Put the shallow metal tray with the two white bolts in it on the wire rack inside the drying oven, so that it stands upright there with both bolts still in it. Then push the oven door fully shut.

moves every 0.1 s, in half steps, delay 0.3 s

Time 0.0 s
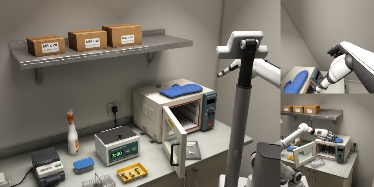C521 R624609612469560573590493544136t521485675i530648677m506649678r482650673l460647646e655605455

hold
Ri499500500m500498500
Ri497500500m500473498r500485502l500497502
Ri494500500m501437479r501441491l502469509
Ri493500499m502424446r502417458l509424494
Rm503447440r503432425l510415454
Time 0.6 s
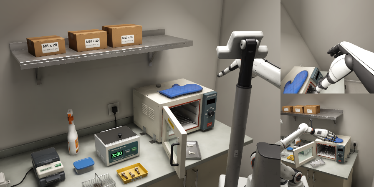C521 R624609612469560573590493544136t521485675i529648677m506647678r482649673l460647646e655605455

Rm502479459r502471436l506448436
Rm501496485l501487452
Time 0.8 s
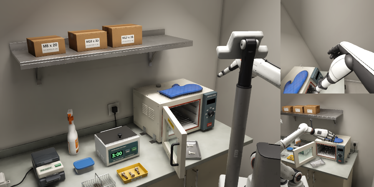C521 R624609612469560573589493544117t521484675i525648677m506598665r483605669l462624654e655605455

Rm500499491l500502483
Ri500501500r501500497l501502492
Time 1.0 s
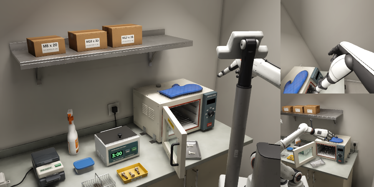C521 R624609612469560573590493544098t521484675i522644678m508563619r485557612l469556620e655605455

R494508516493502493500t500506501i500496500m500500495
R484520540483504482500t500511501i500490500r500500499
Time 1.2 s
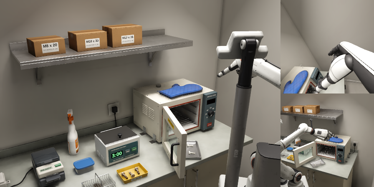C521 R624609612469560573590493544097t521484675i522643678m509562612r485557596l469554590e655605455

R474532557476506475500t500514501i500488500
R467536559475508474500t500513500i500489500
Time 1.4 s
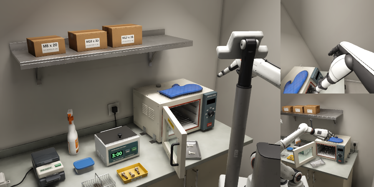C521 R624609612469561573590492544096t521485675i522643678m509561607r486557594l470555587e655604457

R464540556475506474500t500512500i500488500
R459542553476504473500t500512500i500488500
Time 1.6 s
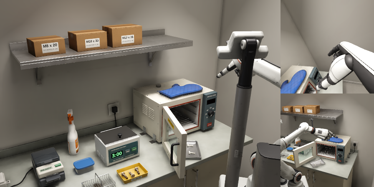C521 R622612617476569568590489543084t522493676i522635678m509562605r486557594l470555585e652599467

R455546551478504471500t500512500i500489500
R450552547480502470500t500511500i500488494
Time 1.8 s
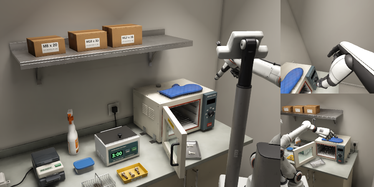C521 R619617623485577562589484542071t522502677i522628678m509562605r486557594l470555585e648594479

R449558542482496471500t500509498i500488487
R451560538484492470500t500509493i501488480
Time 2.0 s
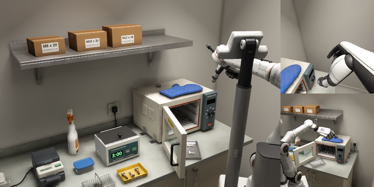C521 R615622628495584554588478542060t522509677i522619678m509562605r486557594l470555585e643591490

R455562531485486471500t500510485i502490485
R464560522487480475500t500507486i502490492
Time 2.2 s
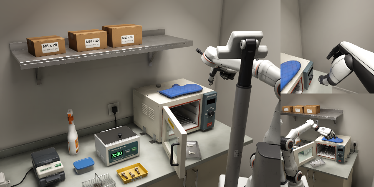C521 R609629633505588547585472544048t522517677i522610674m509562605r486557594l470555585e637590500

R477556513490474478500t500504490i501492498
R485552506492470481500t501507492
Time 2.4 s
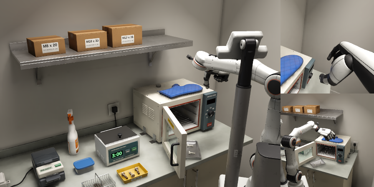C521 R604636637514590542580465549037t522523672i523602660m509562605r486557594l470555585e632590506

R490546500495466486500t502512494
R493544493495464489500
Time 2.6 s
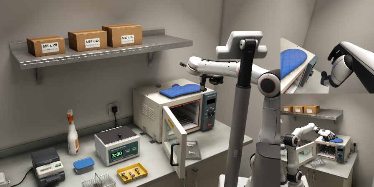C521 R601642639520590538572460557029t522528661i524596656m509562605r486557594l470555585e630591509

R495544486495464493500t500498502i501497500l500500499
R496546483497464495500t501504498i502490497m500500497r500501497l500501497
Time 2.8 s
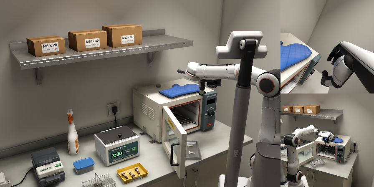C521 R599648640522590538561457566023t523533657i524593656m509562605r486557594l470555585e631590507

R495546479497464495500t501503499i500499500m500500501r500500501l501500500
R491546477497462495500t501508497i500497499m500500499r500500499l501500499
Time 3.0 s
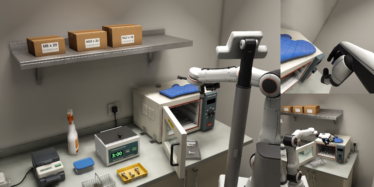C521 R598653639521590538550456575016t524539655i524593656m509562605r486557594l470555585e634590504

R491546477495462496500t500501501i499505502m500500502r500500502l500499502
R493548476495462496500t500499501l500500501
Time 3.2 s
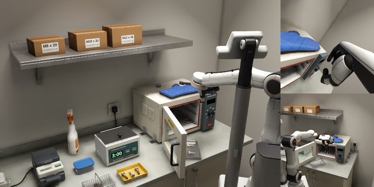C521 R597659638519590540538456581013t524539655i526587655m509562603r486557592l470556583e637590500

R493546476496464498500r500500501
R491546477495464496500
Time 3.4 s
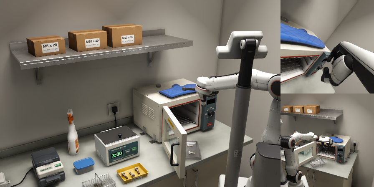C521 R596664635515590540525457587010t525543654i525588655m509562604r486557593l470556584e639590496

R493544478495464496500
R494546477495464496500
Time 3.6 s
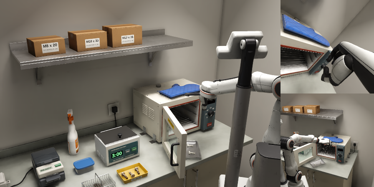C521 R594670633512591540512458590013t524542655i525591657m509561605r486557594l470555585e641591493

R494544477495464496500
R497544478494464495500
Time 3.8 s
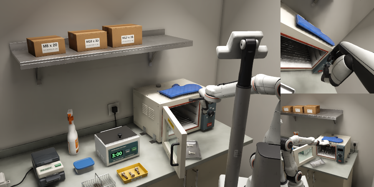C521 R593675631509591540498460592014t524541655i525592657m509561605r486557594l470556585e642591491

R499544477494464495500
R500542476493464497500
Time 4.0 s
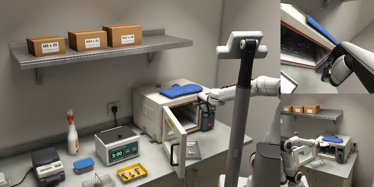C521 R592680629506592539485462591014t524541655i525592657m509561605r486557594l470556585e642591489

R500540476492464498500
R501540473492462498500
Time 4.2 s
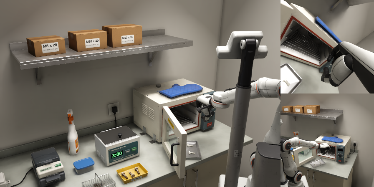C521 R591685626503593537471465589014t524541655i525592657m509561605r486557594l470556585e641591488

R500540468492464498500
R501538466492464498500
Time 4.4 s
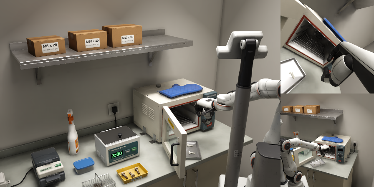C521 R591690624499594535459468585014t524541655i525592657m509561605r486557594l470556585e640591489

R499538467493464500500
R500538468491464501500
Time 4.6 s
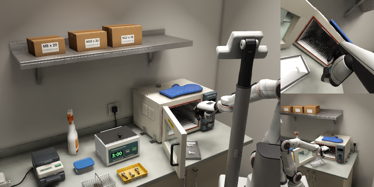C521 R590695621496595532447471580014t524541655i525592657m509561605r486557594l470556585e639591490

R500538468490464500500
R500538468490464500500
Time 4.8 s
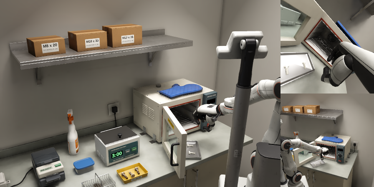C521 R590699617493596529436474572014t524541655i525592657m509561605r486557594l470556585e637591492

R499538470491464501500
R499540470491464501500
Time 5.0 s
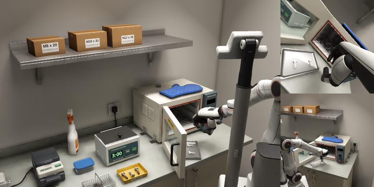C521 R589703613489596524427476563014t524541655i525592657m509561605r486557594l470556585e636590496

R500540471490464500500
R501542473490464500500
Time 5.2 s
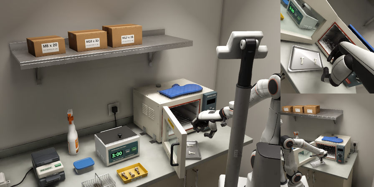C521 R589707609486597520418478553014t524541655i525592657m509561605r486557594l470556585e636590502

R504542473491466501500
R505538475493468500500
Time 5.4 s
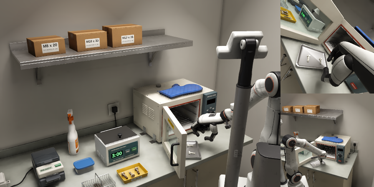C521 R588712605484598515412479542014t524541655i525592657m509561605r486557594l470556585e635590508

R504526481493478500500
hold
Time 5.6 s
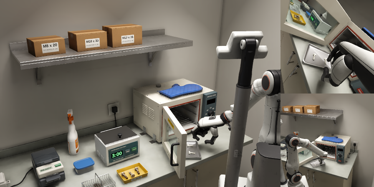C521 R588717602482598509407480530014t524541655i525592657m509561605r486557594l470556585e635591515

R501500497498498501500
hold
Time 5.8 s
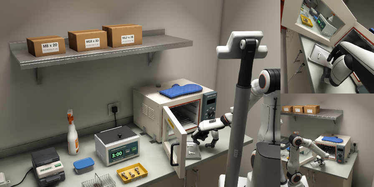C521 R589721599482598505404481520014t524541655i525592657m509561605r486557594l470556585e635592521

hold
R491502511
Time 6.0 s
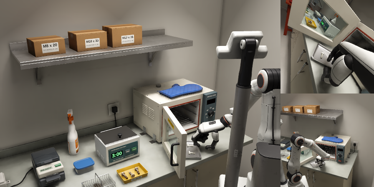C521 R589721599481598503404481519014t524541655i525592657m509561605r486557594l470556585e635592521

R473510528
R473510528
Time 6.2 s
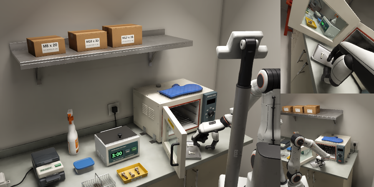C521 R589721599481598503404481518014t524541655i525592657m509561605r486557594l470556585e635592522

hold
R500498500
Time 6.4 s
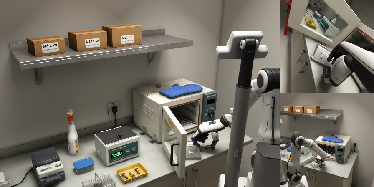C521 R587722601481598503404481518014t524541655i525592657m509561605r486557594l470556585e634593525

hold
hold
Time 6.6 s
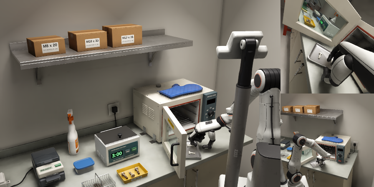C521 R584723604481598502404481518014t524541655i525592657m509561605r486557594l470556585e634594527

hold
hold
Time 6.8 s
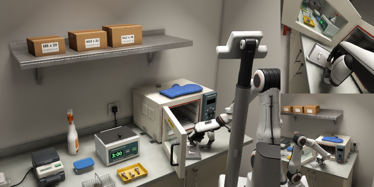C521 R584723604481598503404481518014t524541655i525592657m509561605r486557594l470556585e634594527

R503496498
hold
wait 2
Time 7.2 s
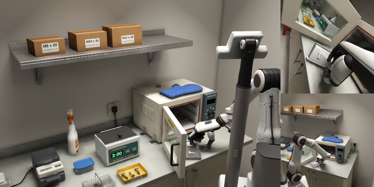C521 R584723604481598503404481518014t524541655i525592657m509561605r486557594l470556585e634594526

R501502497
R501506497
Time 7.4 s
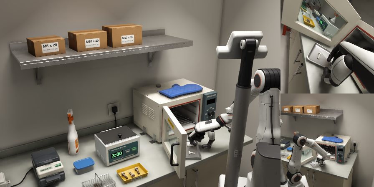C521 R584723604481598503404481518014t524541655i525592657m509561605r486557594l470556585e634594526

R502508499
R502510499
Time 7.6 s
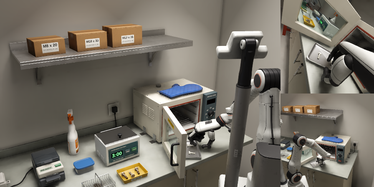C521 R584723603481598503404481518014t524541655i525592657m509561605r486557594l470556585e634594526

R502508499
R503508498
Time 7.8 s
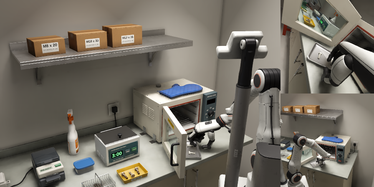C521 R584724603481598503404481518014t524541655i525592657m509561605r486557594l470556585e634594527

R503508498502502499500
R501510497
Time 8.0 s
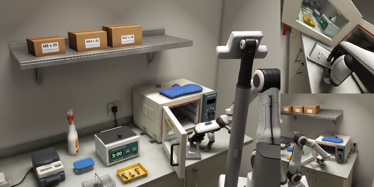C521 R584725603481598503404481518014t524541655i525592657m509561605r486557594l470556585e634594528

R501510497
R502510499
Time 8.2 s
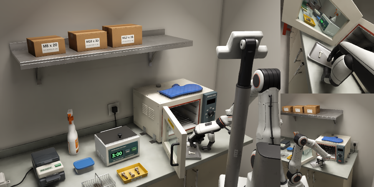C521 R585726603481598503404481519014t524541655i525592657m509561605r486557594l470556585e634594529

R502508499
R502508499
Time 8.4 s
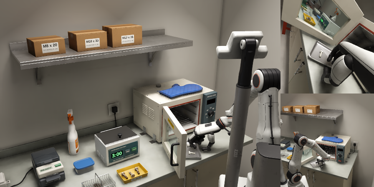C521 R584728603481598504404481519014t524541655i525592657m509561605r486557594l470556585e634595529

R502508499
R502498499
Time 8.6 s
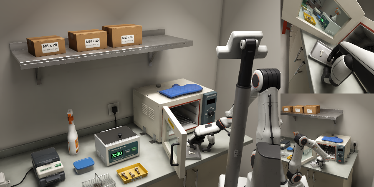C521 R584729603481598504404481519014t524541655i525592657m509561605r486557594l470556585e634595530

hold
hold
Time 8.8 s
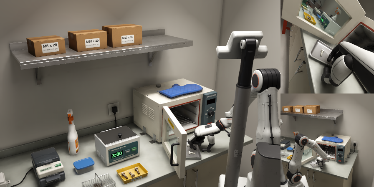C521 R585729603482598504404481519013t525542654i525592657m509561605r486557594l470556585e634595531

hold
hold
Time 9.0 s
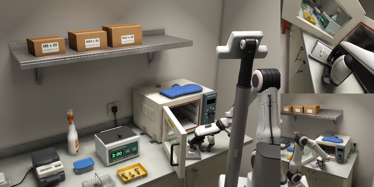C521 R585729603482598504404481519014t525542655i525592657m509561605r486557594l470556585e634595530

hold
Rt500505500i500496500
Rt500506500i500495500
Ri501495500
Ri501495500
Rt500501500i501495500
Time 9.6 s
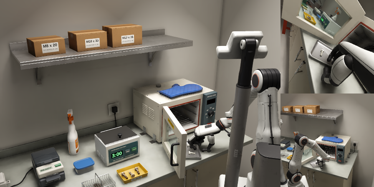C521 R585729603482598504404481519010t525544655i525590657m509561605r486557594l470556585e634595530

Rt500502500i500495500
Rt500503500i500494500
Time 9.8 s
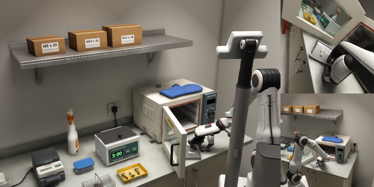C521 R585729603481598504404481519006t525547655i525587657m509561605r486557594l470556585e634595531

Rt500503500i500494500
Rt500504500i501494500
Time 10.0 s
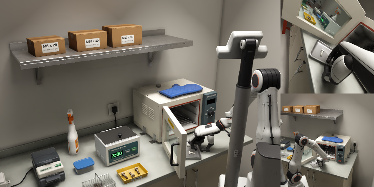C521 R585729603481598504404481519003t525548655i526584657m509561605r486557594l470556585e634595531

Rt500504500i500499499
Rt500504500
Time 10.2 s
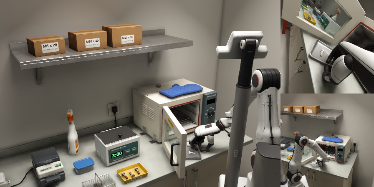C521 R585729603481598504404481519000t525550655i526581657m509561605r486557594l470556585e634595531

Rt500504500
Rt500504500
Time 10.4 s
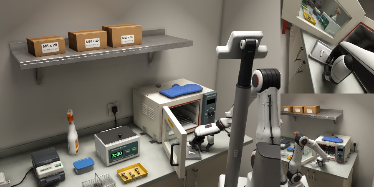C521 R584729603481598504404481519000t525552655i526578657m509561605r486557594l470556585e634595530

Rt500504500
R502496499501500504500t500504497i501495498m500500499r500500499l500500499
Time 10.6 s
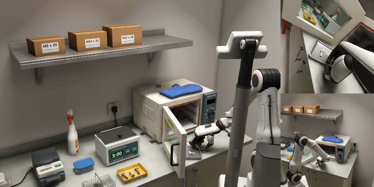C521 R585729603481598504404481519000t525555655i526579656m509562605r486557594l470556585e634595531

R502494499502500513500t501511493i502487493m500500496r500500496l501500496
R503492498504498519500t503518489i504481489m500499495
R503488498504500519500i504482489m500500495r500500496l501501496
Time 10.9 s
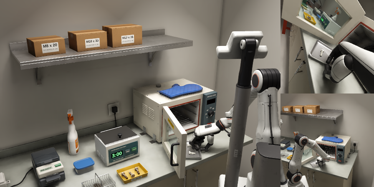C521 R585729603481598504404481519000t525557655i526579657m509562605r486557594l470556585e634595531

R502482499502500518500t503519490i504481489m500500495r500500496l501501496
R502478499502500513500t503519489m500500496r500500496
